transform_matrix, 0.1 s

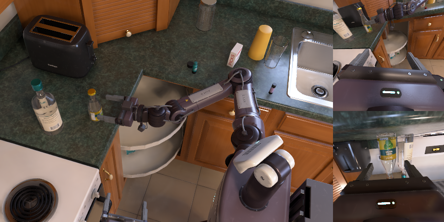R 617 -283 467, 100 6 -8, -6 100 0, 90. L 408 46 462, 26 -91 -31, -94 -17 -29, 110. Camera 237 407 1494, 12 -59 -80, -96 -28 6
right matrix: -0.077 -0.058 0.995 0.617 -0.005 0.998 0.058 -0.283 -0.997 0.000 -0.077 0.467; gripper: 0.090
left matrix: -0.209 -0.943 0.258 0.408 -0.367 -0.169 -0.915 0.046 0.906 -0.286 -0.311 0.462; gripper: 0.110

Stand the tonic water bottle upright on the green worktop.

right matrix: -0.078 -0.058 0.995 0.591 -0.005 0.998 0.058 -0.284 -0.997 0.000 -0.078 0.476
left matrix: -0.210 -0.943 0.259 0.408 -0.367 -0.170 -0.915 0.046 0.906 -0.287 -0.311 0.462
